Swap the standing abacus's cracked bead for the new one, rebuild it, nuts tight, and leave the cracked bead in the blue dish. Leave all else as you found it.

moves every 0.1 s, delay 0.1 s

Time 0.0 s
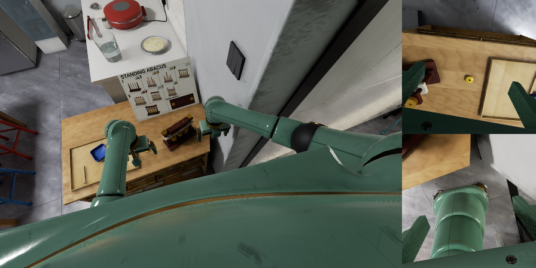C562 R514671335500600499597500524110e572596297 L438671314500600500403500476110e444608242

hold
R499500498
R493500492498501503500
R484500481496503507500e499509486
R476499469494505511500e499516474
R472497460492507515500e499519464 L500499499
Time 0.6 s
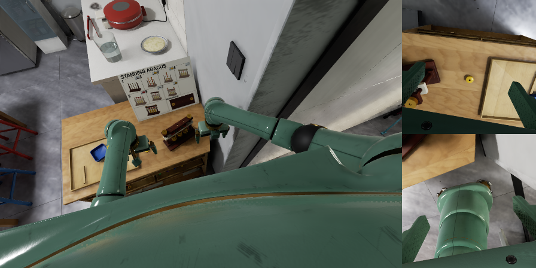C562 R511671331495600497597506522110e572597294 L438671314500600500403500476110e444608242

R471493456490511518500e500520456
R475489457490514519500e500519449
R484488461490517517500e500517443
R494487466490520516500e501513439
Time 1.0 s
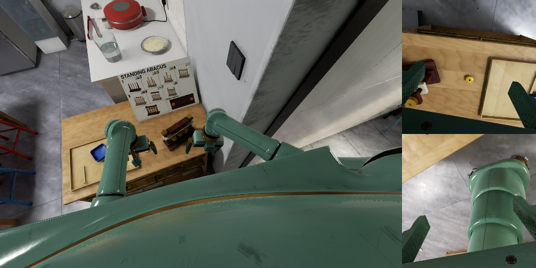C562 R499668315470594487595531505110e572605277 L438671314500600500403500476110e444608242

R506489472491521513500e501508439
R516491477492521510500e502502440
R523494482494520507500e502498447
R526496485495517504500e502495454
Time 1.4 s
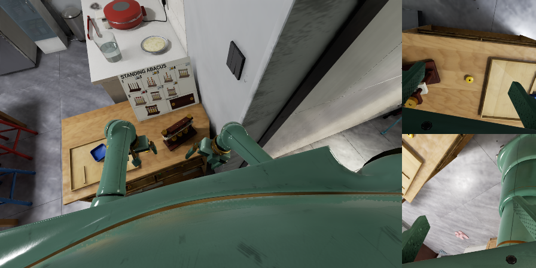C562 R501663303449585487584547474110e572609252 L438671314500600500403500476110e444608242

R524498488496513502500e501495465
R517500492497509501500e500496476
R508501496499505500500
R502500499
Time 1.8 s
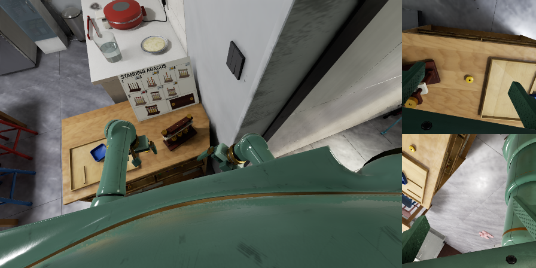C562 R510662298443582494575548454110e573607237 L438671314500600500403500476110e444608243

hold
hold
hold
L501494501500509500460
L501488503500519500460
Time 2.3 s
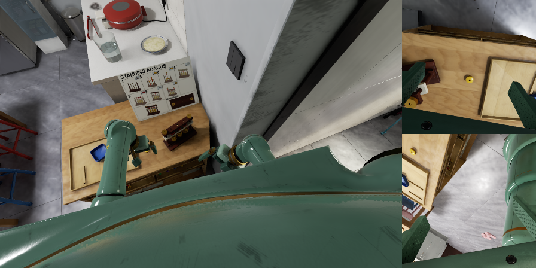C562 R511662297443582494574548453110e573607236 L438671314500600500403500476110e444608242

L502481506500528500460
L503477507500536500500
L503473509500542500500
L503471509500545500500
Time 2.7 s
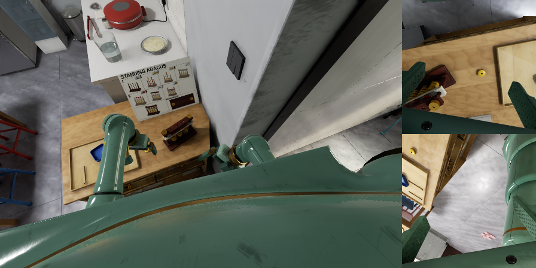C562 R511662297443582494574548453110e573607236 L439664316500600500401500514110e441607244

L503470509499546500460
L503470509499546500475
L503470509500546500500
L503471509500546500500
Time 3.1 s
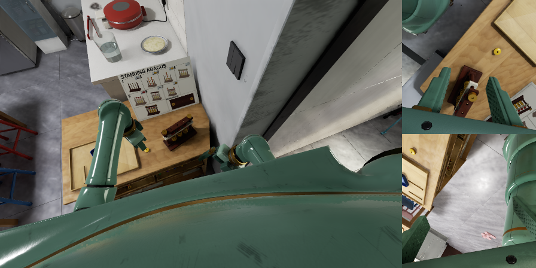C562 R511662297443582494574548453110e573607236 L440651320500600500431500572046e436606248

L504471509499547500500e486492516
L503471509499546500500
L503470509500546499500
L504470509500546499500e485488518
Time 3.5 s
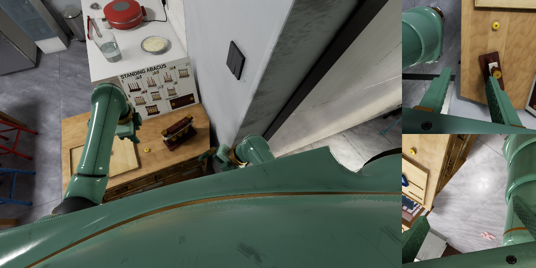C562 R511662297443582494574548453110e573607236 L442639324499600500492500600046e431603255

L504470509500546500500e469481522
L504470509500546500500e456473525
L502470509500546500500e454467526
L502471508499545499500e461463525
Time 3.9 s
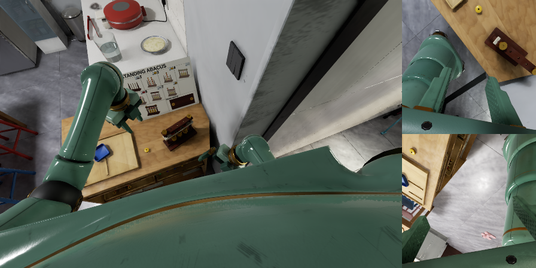C562 R511663297443582494574548453110e572607236 L443626328499600501556500583046e419595263

L503470508499545499500e468461525
L504470509500545499500e475462523
L504470509500545499500e482465521
L504470509499545499500e490471518
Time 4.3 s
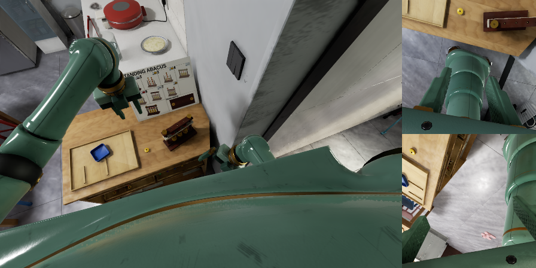C562 R511663297443582494574548453110e573607236 L445614331499600500596501529046e405580274

L504470509500546499500e494472517
L504470509500546499500e495472515
L503470509500546500500e497473514
L503470508500545500500e499475513
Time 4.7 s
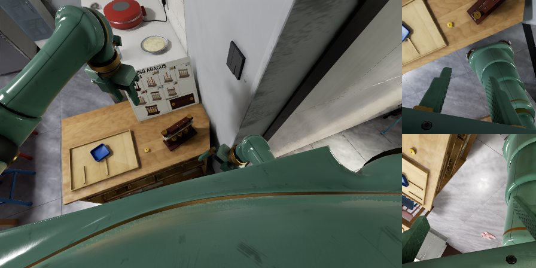C562 R511662297443582494574548453110e573607236 L446602335500600500593500463046e402567281

L503472508500543500500e499475512
L503474508500541499500e501478511
L503479506500533499500e503486508
L502484504500525500500e505493506
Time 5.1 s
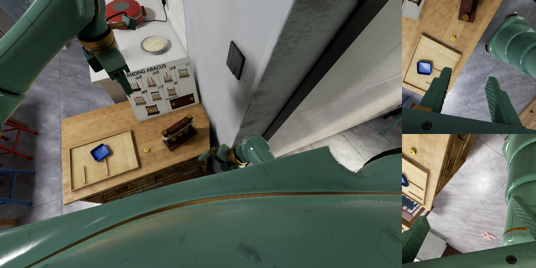C562 R511662297443582494574548453110e573607236 L447590338500600500554500416046e402557286

L501491502500513500500
hold
L500500500500500500500
hold
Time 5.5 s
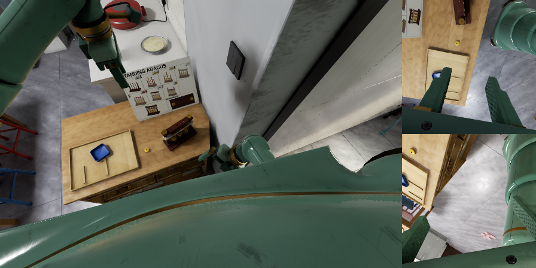C562 R511662297443582494574548453110e573607236 L448586340500600500533500406046e403555288

B500500499
B503500489
B508499471
B512498455
R501500502 B515498447
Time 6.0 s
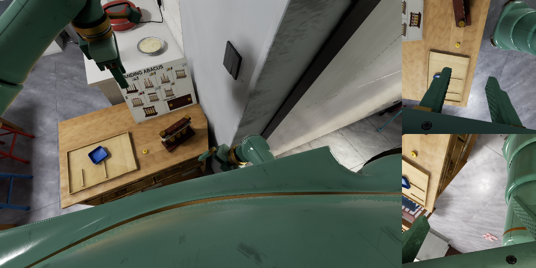C562 R511662298443582495574548453110e573607237 L448586340500600500533500406046e404555289

L501500502 B514498448
B511498460
B506499478
hold
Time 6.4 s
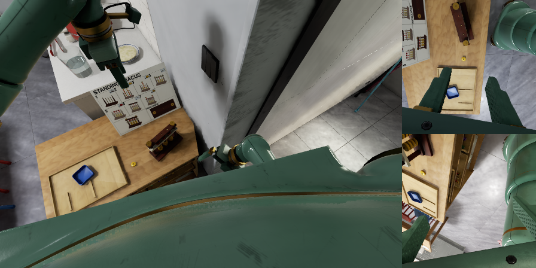C563 R511662297443582494574548453110e573606234 L448586340500600500533500406046e403555287

hold
hold
hold
hold
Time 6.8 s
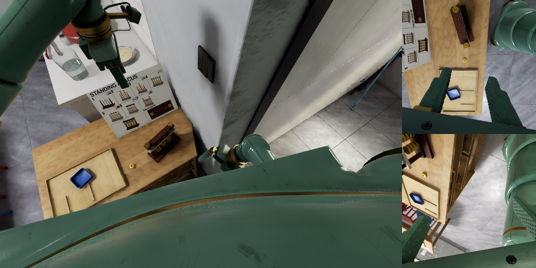C562 R511662297443582494574548453110e573607236 L448586340500600500533500406046e404555288

hold
hold
hold
hold
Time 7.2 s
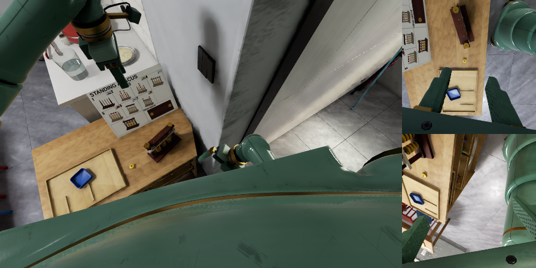C562 R511662297443582494574548453110e573607236 L448586340500600500533500406046e403555288

hold
hold
R500502500e504502502 L500502499
R500506499e508506504 L500506499e497502500
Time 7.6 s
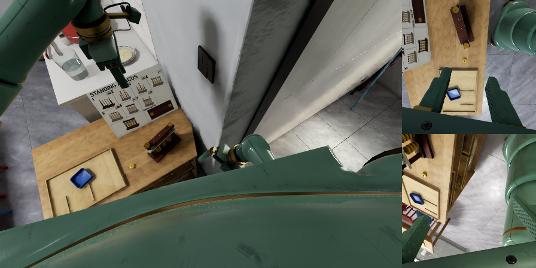C562 R511662297443582494574548453110e573606235 L448586340500600500533500406046e403555288

R500510499e510510505 L500510500e496504500
R500513500e510513505 L500513501e496507501
R500517500e509517505 L500517500e497512501
R501520500e508520505 L500520499e497516500
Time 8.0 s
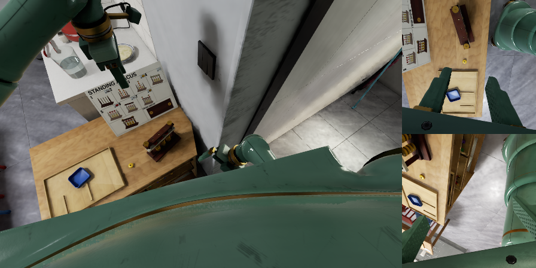C562 R511662297443582494574548453110e576605237 L448586340500600500533500406046e402552288

R500524500e508521505 L500523499e497519500
R500526500e508521506 L500526500e498521500
R500526500e507521505 L500527500e498522500
R501525500e506521504 L500525500e498521500
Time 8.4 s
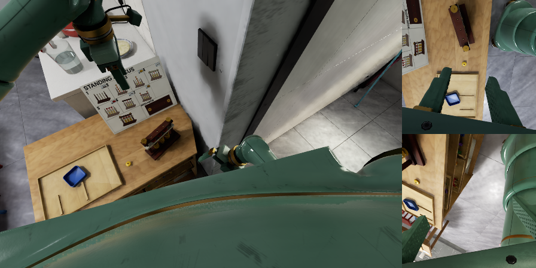C562 R511664297443582494574548453110e580605239 L448587339500600500533500406046e401551287

R500522499e505520503 L500522500e498519501
R500520499e504520503 L500520500e498519501
R500521500e504521503 L500521499e498520501
R500521500e504521503 L500520499e498519501
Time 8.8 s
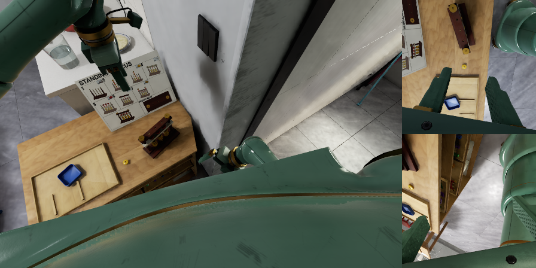C562 R511664296443582494574548453110e582604240 L448588339500600500533500406046e401550287

R500521500e504520503 L500521500e498519501
R500520500e504520503 L500521500e498519502
R500521500e504521503 L500522500e498520502
R500522500e504521503 L500522500e498520502
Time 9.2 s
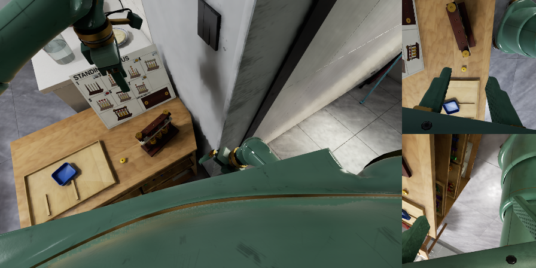C562 R512664295443582494574548453110e584604240 L448588338500600500533500406046e400549287

R501523499e504521503 L500522500e498521502
R500521499e504520503 L500520500e498520502
R500519499e504519503 L500520499e498519502
R500520500e504520503 L500521499e498519502
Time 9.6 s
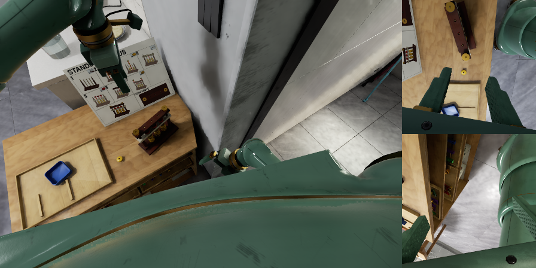C562 R512664294443582494574548453110e586603240 L449588337500600500533500406046e399549286

R501522500e503520504 L500522500e498520502
R500522500e503520504 L500521500e498520502
R500521499e503520503 L500520500e498519503
R500521499e503520503 L500521500e497519503
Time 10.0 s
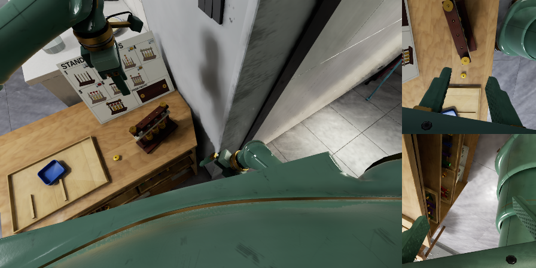C562 R512664292443582494574548453110e588603240 L449588335500600500533500406046e399548285

R500521500e503520503 L500521500e497520503
R500520500e503520504 L500521500e497520503
R500521500e504520504 L500522499e497521503
R500522500e503520504 L500522499e497521503
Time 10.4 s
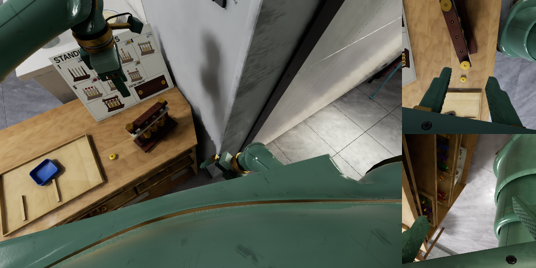C562 R513664290443582494574548453110e590602239 L449588333500600500533500406046e398547284

R500521500e503519504 L500521500e497520503
R500520500e503519504 L500520500e497519504
R500521499e503519504 L500521500e497519504
R500520499e503519504 L500520500e497519504
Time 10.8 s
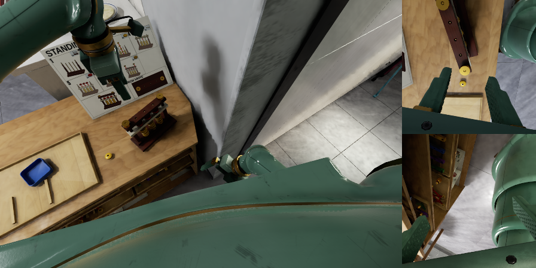C562 R513664288443582494574548453110e592601239 L450588331500600500533500406046e397547283

R500519500e504519504 L500519500e497518504
R500521500e504519505 L500521499e496519504
R501522500e504519505 L501521499e496519504
R501521500e504519505 L500520500e496519505
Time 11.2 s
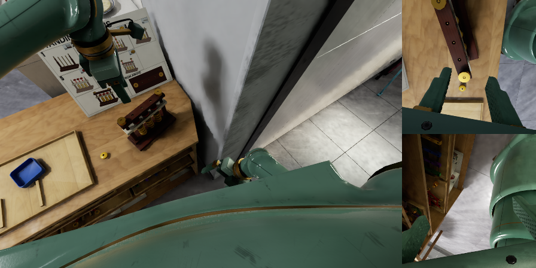C562 R514664285443582494574548453110e594600237 L451588328500600500533500406046e396546282

R500518500e505519505 L500518500e496517505
R500516500e505518506 L500516499e495516505
R500513500e505515506 L500513499e496512505
R500509500e505509505 L500509499e497507503
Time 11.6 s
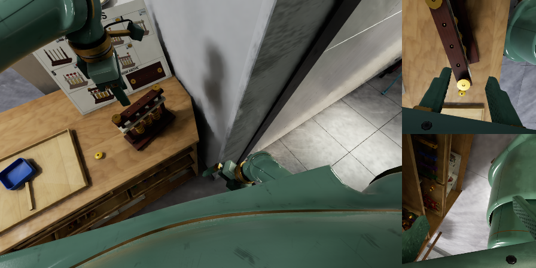C562 R515662282443582494574548453110e597598236 L452586325500600500533500406046e395544281

R500505499e504504505 Le499502502
R500502500e503500504
hold
R500500500
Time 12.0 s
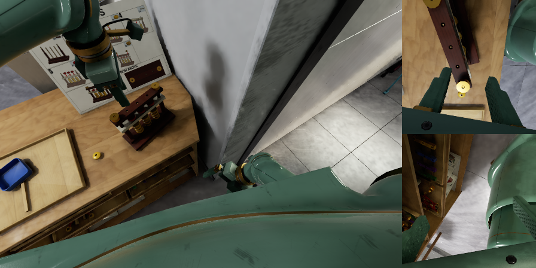C562 R515661281443582495574548453110e599599237 L452585324500600500533500406046e395543281

hold
hold
L497504499500503500500
L494507497500507500500
L490511496500511500500
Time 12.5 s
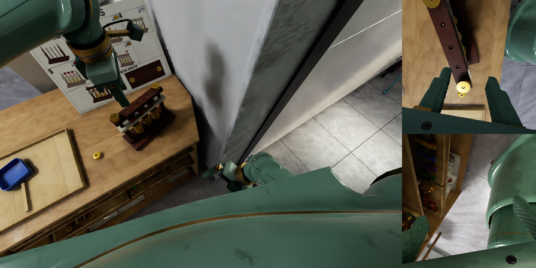C562 R515662281443582494574548453110e599599238 L451586324500600500532500405046e394544280

L487513495500513500500
L485516494500515500500
L484517494500517500500
L485517493500517500500
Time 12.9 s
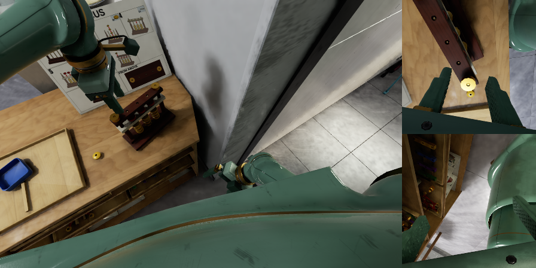C562 R515662281443582494574548453110e599598237 L446591322500600500514500401046e391549276

L486516494500516500500e498530485
L488514495500513500500e506540486
L490514496500509500500e511541487
L494515497500506501500e513533489
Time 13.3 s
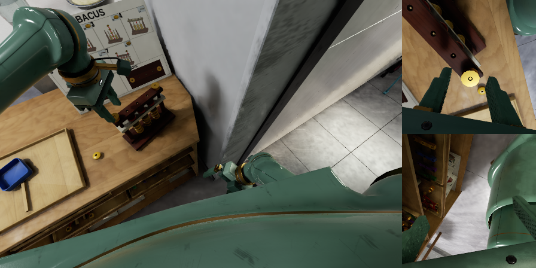C562 R515661281443582494574548453110e599598238 L441597320501600500491500400046e391561270

L497515498e512527492
L500509500e508515496
L500504500e503506498
hold
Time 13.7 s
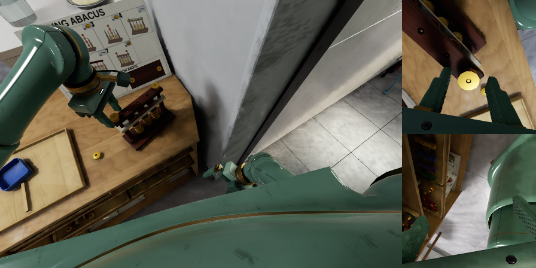C562 R515661281443582494574548453110e599598237 L439603319500600499486499401046e395572267

L500500499500500500460
L501500500500500500460
L501500500500500500460
L501500500500500500490
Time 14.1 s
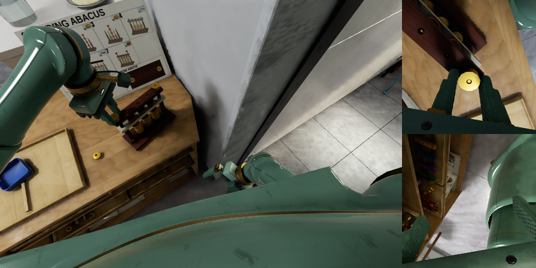C562 R515662281443582494574548453110e599599238 L439603319500600500486500401025e395573267

L501500500500496500490
L501500500500478500490
L501500500500460500500
L501500500500469500500
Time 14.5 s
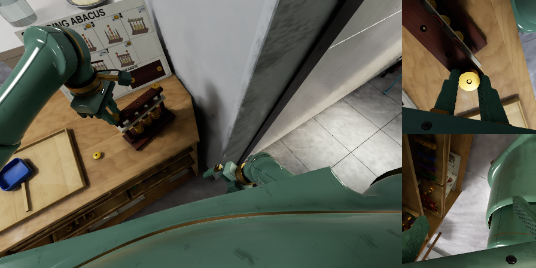C562 R515662281443582494574548453110e599599238 L439603319500600500499500400025e395572267

R500500500 L501500500500488500500
hold
hold
hold
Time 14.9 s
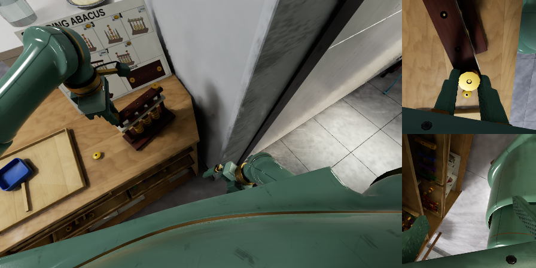C562 R515662281443582494574548453110e599599238 L439603319500600499526500404025e393569267

hold
L501500500500478500500
L501500500500457500500
L501500501500447500500e494489501
L501500501500447500500
